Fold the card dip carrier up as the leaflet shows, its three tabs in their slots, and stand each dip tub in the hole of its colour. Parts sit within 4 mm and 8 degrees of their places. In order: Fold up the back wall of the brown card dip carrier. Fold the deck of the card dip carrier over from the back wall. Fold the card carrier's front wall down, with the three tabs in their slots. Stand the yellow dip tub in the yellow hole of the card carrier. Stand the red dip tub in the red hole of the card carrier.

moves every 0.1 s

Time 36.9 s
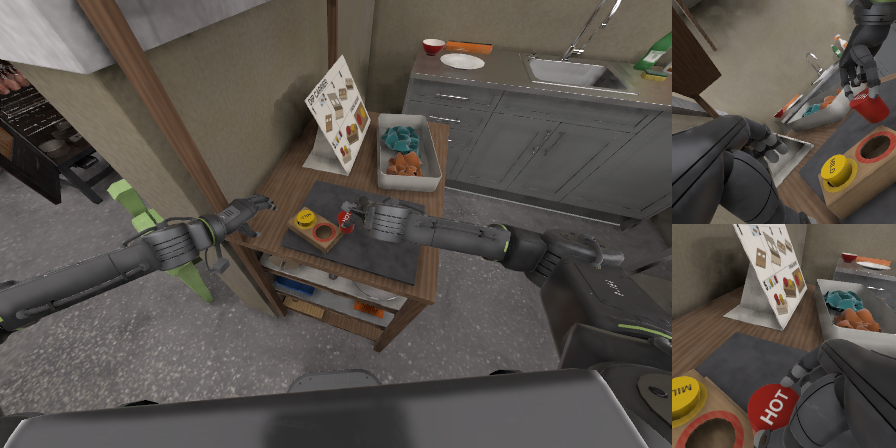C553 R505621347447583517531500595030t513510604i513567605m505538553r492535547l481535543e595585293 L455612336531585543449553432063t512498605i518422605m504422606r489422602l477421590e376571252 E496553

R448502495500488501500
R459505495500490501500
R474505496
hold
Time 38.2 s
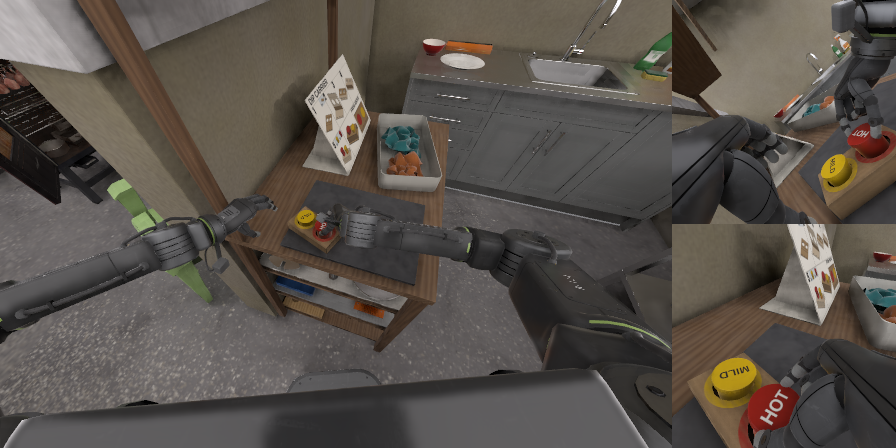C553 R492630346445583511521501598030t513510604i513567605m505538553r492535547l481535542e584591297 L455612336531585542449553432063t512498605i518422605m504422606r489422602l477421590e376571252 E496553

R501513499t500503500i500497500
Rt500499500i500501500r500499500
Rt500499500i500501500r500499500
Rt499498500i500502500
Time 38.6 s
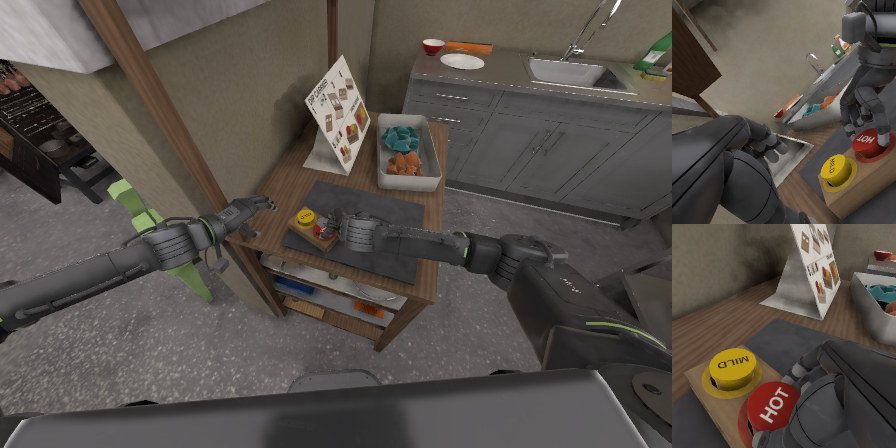C553 R492633347445583512521500598032t513508604i513569605m505538553r492535547l481535542e583592296 L455612336531585543449553432063t512498605i518422605m504422606r489422602l477421590e376571252 E496553

R501501499t500498500i500502500
Rt500495500i500506500m500500501r500500501l500500501e500496502
Rt500496500i500505500m500499505r500499503l501498502
Rt500498500m500500505r499501504l500499503
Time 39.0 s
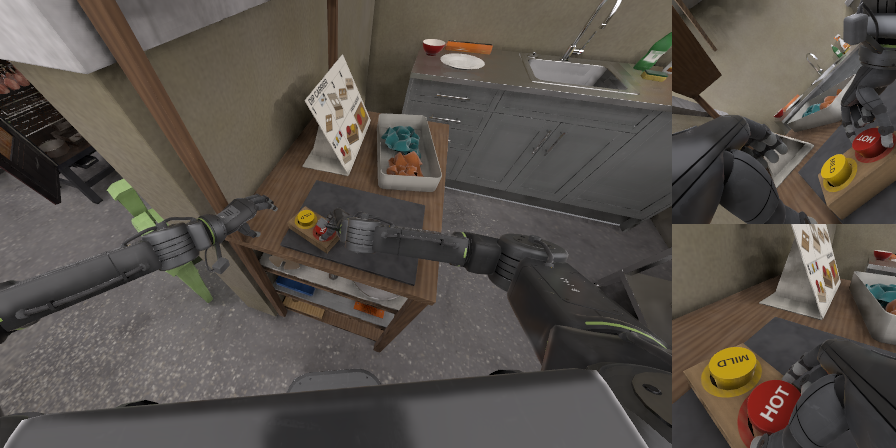C553 R492633346445583512521500598039t513504605i513574605m505537554r492534548l482535543e584592296 L455612336531585543449553432063t512498605i518422605m504422606r489422602l477421590e376571252 E496553

Rm500500505r500499505l501498505
Rm500500505
Rr500499503l500500503
Rl500500501
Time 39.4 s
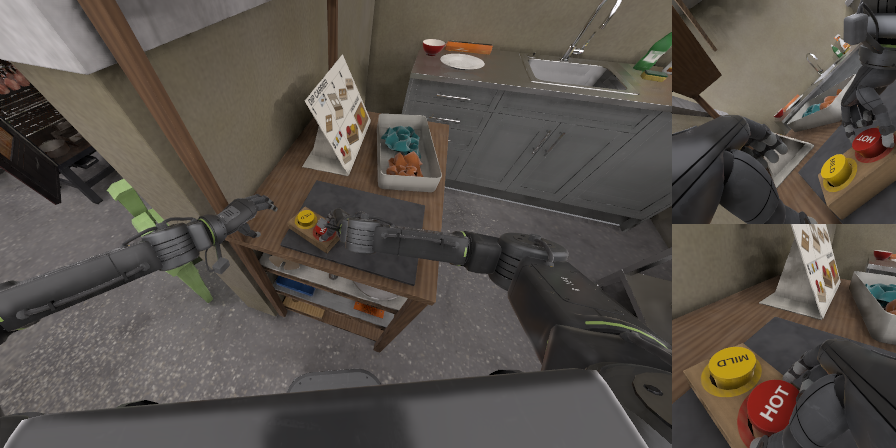C553 R492634346445583512521500598039t513504604i513575605m505537561r492534553l482533548e584592297 L455612336531585543449553432063t512498605i518422605m504422606r489422602l477421590e376571252 E496553

Rm500500501r500500502l500500502
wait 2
R505485498
R511471497
R518456496
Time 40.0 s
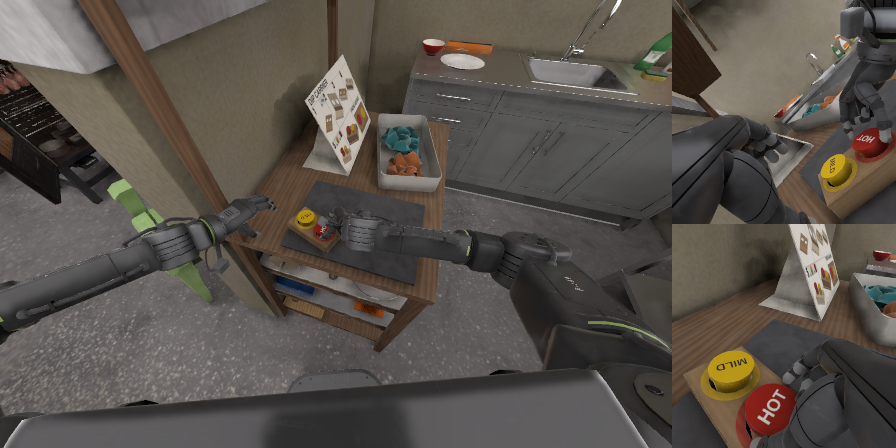C553 R493630346445583512521500598039t513504604i513575605m505537562r492534555l482533550e585590297 L455612336531585542449553432063t512498605i518422605m504422606r489422602l477421590e376571252 E496553

R523448494
R526445494e526470501
R526446493e525469500
R523453494e522472499
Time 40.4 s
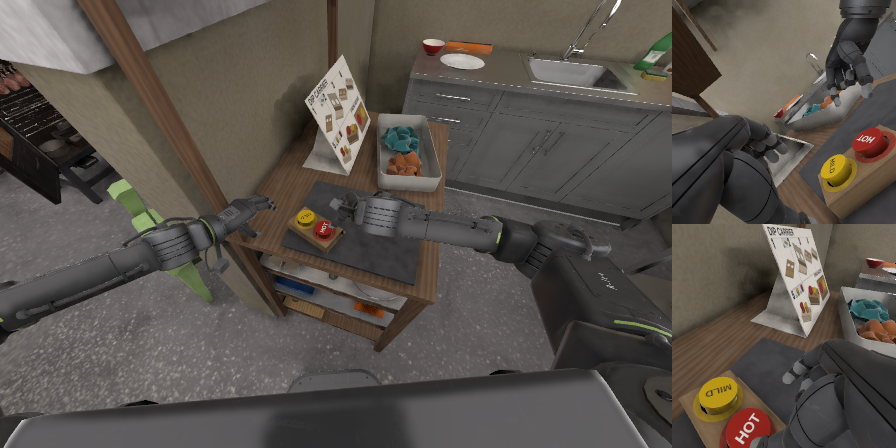C553 R500614345445582512522500598039t513504604i513575605m505537562r492534555l482533550e593582297 L455612336531585543449553432063t512498605i518422605m504422606r489422602l477421590e376571252 E496553

R519462494e517477498
R512475496
hold
hold
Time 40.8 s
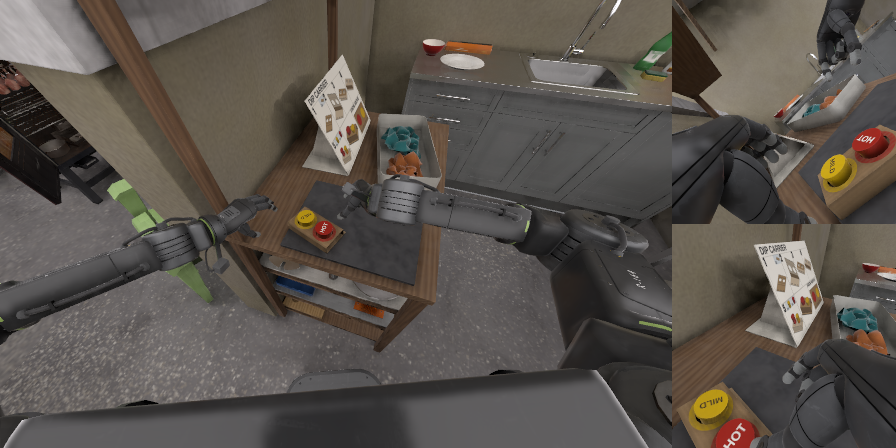C553 R504605344445583512521500598039t513504604i513575605m505537562r492534555l482533550e597577296 L455612336531585543449553432063t512498605i518422605m504422606r489422602l477421590e376571252 E496553

hold
hold
R501499499
hold
